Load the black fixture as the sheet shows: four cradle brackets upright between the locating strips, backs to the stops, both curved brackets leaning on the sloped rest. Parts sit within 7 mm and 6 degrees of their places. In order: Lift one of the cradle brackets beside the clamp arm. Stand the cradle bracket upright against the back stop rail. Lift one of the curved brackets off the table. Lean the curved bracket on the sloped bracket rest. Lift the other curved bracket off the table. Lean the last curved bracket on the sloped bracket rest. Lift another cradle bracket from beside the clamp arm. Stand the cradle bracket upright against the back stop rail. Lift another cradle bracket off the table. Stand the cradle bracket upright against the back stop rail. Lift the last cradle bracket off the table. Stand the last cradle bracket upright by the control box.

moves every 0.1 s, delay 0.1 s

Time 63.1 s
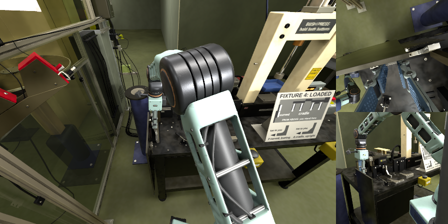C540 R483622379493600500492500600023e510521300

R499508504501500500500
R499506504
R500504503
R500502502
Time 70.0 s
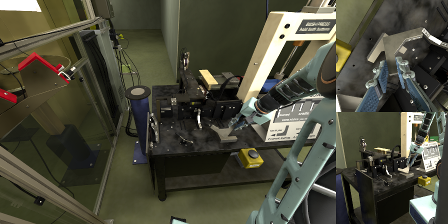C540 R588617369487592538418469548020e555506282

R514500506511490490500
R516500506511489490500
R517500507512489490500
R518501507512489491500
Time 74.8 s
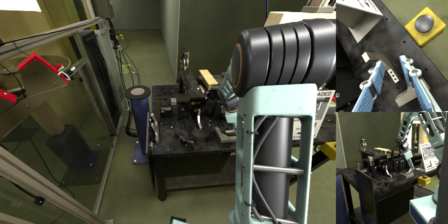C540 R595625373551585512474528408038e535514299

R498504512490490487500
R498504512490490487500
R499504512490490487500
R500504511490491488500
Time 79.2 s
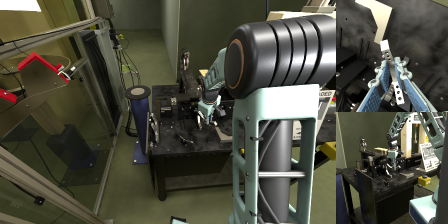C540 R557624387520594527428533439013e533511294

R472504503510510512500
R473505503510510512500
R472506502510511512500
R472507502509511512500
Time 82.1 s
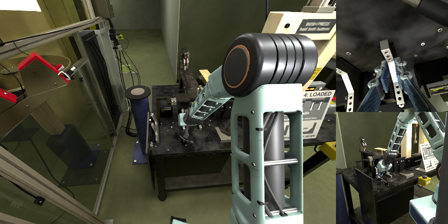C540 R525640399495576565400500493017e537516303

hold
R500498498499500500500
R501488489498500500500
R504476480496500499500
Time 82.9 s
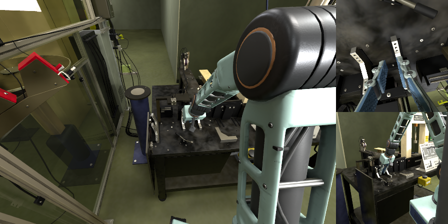C540 R532627390496586551400500493028e534509290

R534485500480500498500e499507515
R533484499480500498500
R531483497480500498500
R533483496480500498500
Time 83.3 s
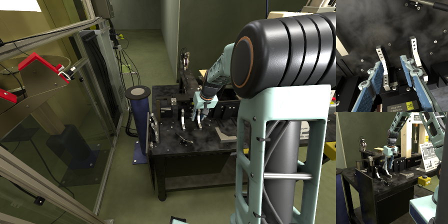C540 R546620389498597524400500492041e535511294

R533486496481500498500
R534491496481501498500
R536501499481501498500
R539512503480500498500
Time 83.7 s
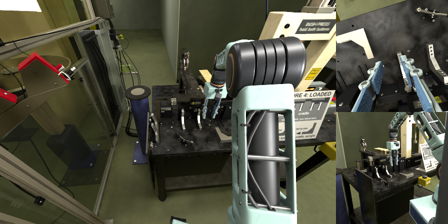C540 R560614387501600496400501493041e538519306

R538524504480500498500
R533531504481500498500
R520531501483500498500
R508527498486500499500
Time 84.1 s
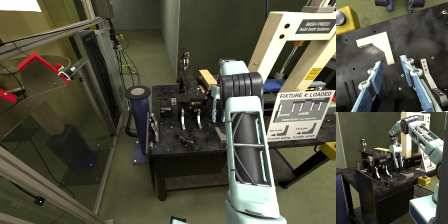C540 R575624389503594467400501493041e546542326

R501517498492500499500
hold
hold
hold
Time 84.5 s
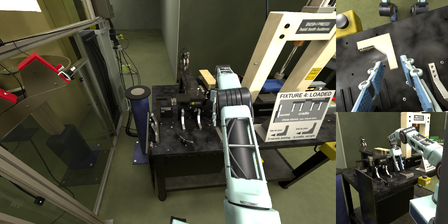C540 R575629388505591458400502493041e549556333

R500512498
R500523496500499500500
R500523495
R501516495
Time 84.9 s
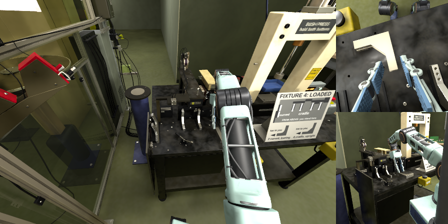C540 R575637387505590458400502492041e549556333

R501508496
hold
hold
R500499501501500500460
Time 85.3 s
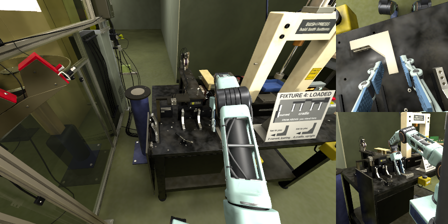C540 R576639386505591458400502492041e548556333

R500500500
hold
hold
hold
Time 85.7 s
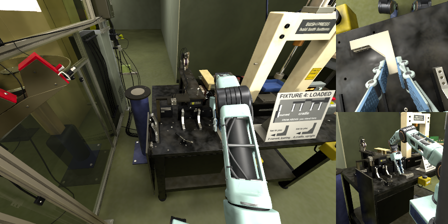C540 R576639386505591459400502492021e548555333

hold
R500498500
R500487501505504497500
R501476501510507494500
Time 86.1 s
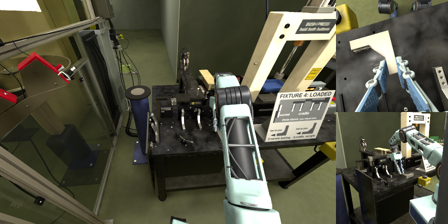C540 R576638386505591459400502493020e548555332

R502474502512509492500
R504480503512510491500
R505486504513510491500
R505487503513510491500e482474480
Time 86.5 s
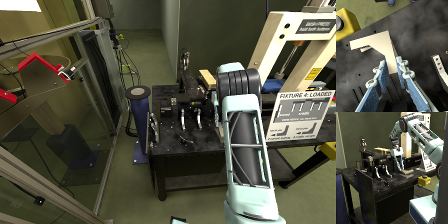C540 R577629387511596476401514508020e543539324

R505489504513509491500
R505491505513509491500
R505492504513510491500
R505493504513510491500
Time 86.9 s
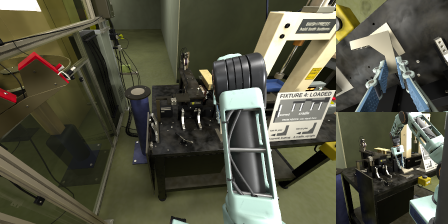C540 R580624389523597496407524529020e534526314

R505494504513510491500
R505495503513510491500
R505497503513510491500
R505498504513509491500
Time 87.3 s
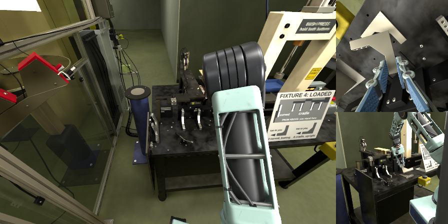C540 R581622390535593510415527545020e529522309

R505499504513510491500
R504500504513510492500
R505500504513510491500
R506500503512510491500
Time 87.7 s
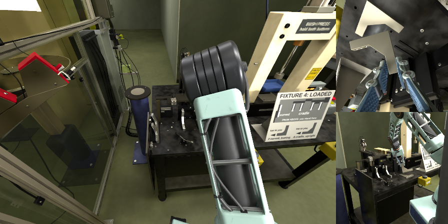C540 R584622392548585522426526562020e519522306

R505499503512510491500
R506498504513510491500
R506497504513509491500
R507497503513510491500
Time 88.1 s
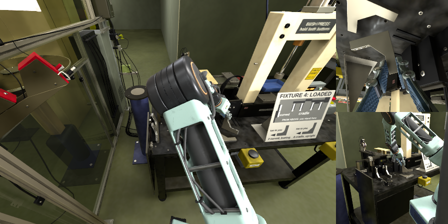C540 R586621394562573529440521577020e505528306

R507496504513510491500
R506497504513510491500
R506498503513510491500
R506499503513510490500
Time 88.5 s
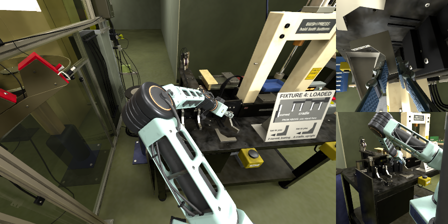C540 R589620396575558532454511588020e490542308

R505504502513509491500
R503508501511507492500
R501506500507504495500
hold
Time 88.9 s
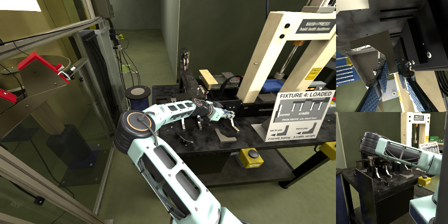C540 R590622396585542532465499594020e478563310

hold
hold
R500507500
R500514499
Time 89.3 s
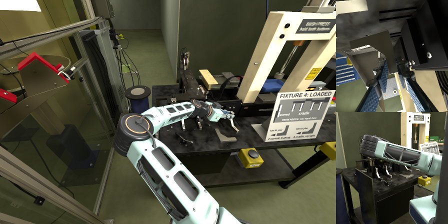C540 R590622397585542532466498594020e477566310

R500514500501500500500
R500509500501500501518
R500504499
R500502499
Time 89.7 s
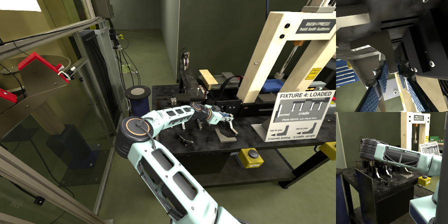C540 R590627397585542532466497594025e477569310

hold
R498499500499499500500
R491495496498495501500
R484492492496489501500
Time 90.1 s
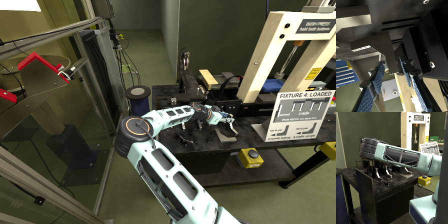C540 R589627396584543533464498593039e477569310

R488494491495485502500
R498499492494484503500
R505502494494483503500
R506503494494482503500
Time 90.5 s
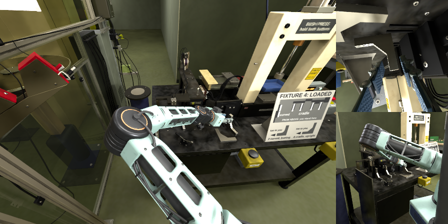C540 R586625393574548547445504583039e477556304

R507503495494482503500
R508502495494483503500
R507502495494483503500
R506502495494483503500
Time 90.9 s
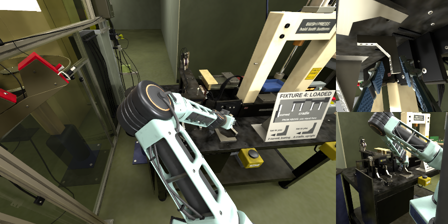C540 R589627390558556560425508565039e489540305

R507501496494483503500
R507500497494482503500
R507500496494482503500
R507500496494482503500
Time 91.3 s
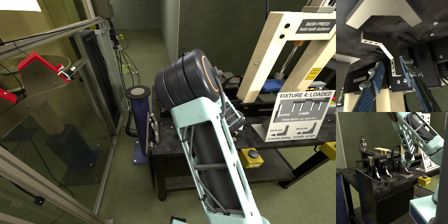C540 R592627388539563567410510542039e509525305

R507500496493483503500
R507500496493483504500e545486494
R507501496494482504500e537493498
R507503495494482503500
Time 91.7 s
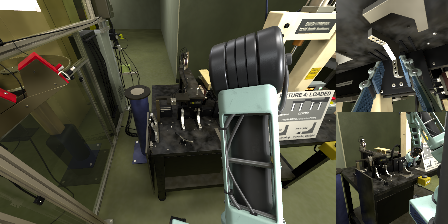C540 R596628387518571568402509517039e530517302

R508503494494482503500
R507504494494482503500
R507505495493483503500
R507505495493483502500
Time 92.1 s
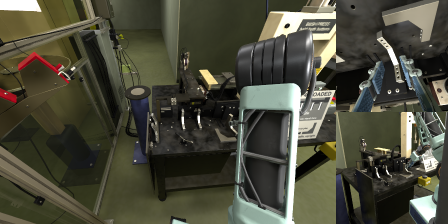C540 R599629384497577563401505490039e542518305

R505506497494484502500
R503507500496486502500
R501506501498492502500
R500502500499497501500
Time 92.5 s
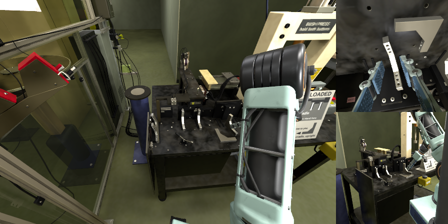C540 R601632383482582555405501468039e549523311

hold
hold
R498511507
R495520513
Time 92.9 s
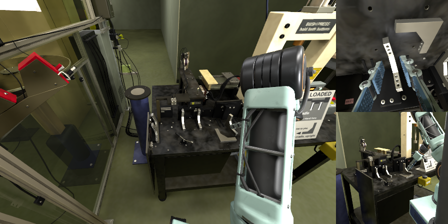C540 R601633385481582554406500467039e550526313

R495521514
R497514510
R498507505
R499503501
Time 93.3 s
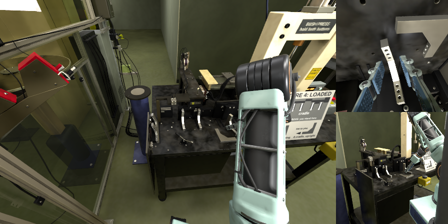C540 R599640389481582554406500466039e551530316

R500500500
R500500500500500500462
hold
hold
